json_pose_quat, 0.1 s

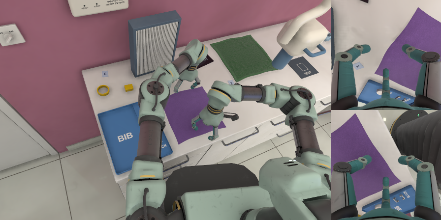R 402 -66 54, -10 -3 -99, -71 70 5, 68, tips 0 -45 146, 35 20 146, -35 20 146. L 647 2 55, 10 3 -99, -25 -97 -5, 80, tips 0 49 147, 41 -24 147, -41 -24 147. Base. Camera 39 228 854, 50 -14 -85, -10 -99 10
{"right": {"position": [0.402, -0.066, 0.054], "rotation": [0.053, 0.386, -0.921, -0.007], "gripper": 0.068, "thumb": [0.000, -0.045, 0.146], "index": [0.035, 0.020, 0.146], "middle": [-0.035, 0.020, 0.146]}, "left": {"position": [0.647, 0.002, 0.055], "rotation": [0.022, -0.991, 0.127, -0.046], "gripper": 0.080, "thumb": [0.000, 0.049, 0.147], "index": [0.041, -0.024, 0.147], "middle": [-0.041, -0.024, 0.147]}, "base": [0.000, 0.000, 0.000]}

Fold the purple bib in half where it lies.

{"right": {"rotation": [0.053, 0.386, -0.921, -0.008], "gripper": 0.080, "thumb": [0.000, -0.048, 0.146], "index": [0.042, 0.024, 0.147], "middle": [-0.042, 0.024, 0.147]}, "left": {"rotation": [0.021, -0.991, 0.127, -0.047], "thumb": [0.000, 0.048, 0.147], "index": [0.042, -0.025, 0.147], "middle": [-0.042, -0.024, 0.147]}}
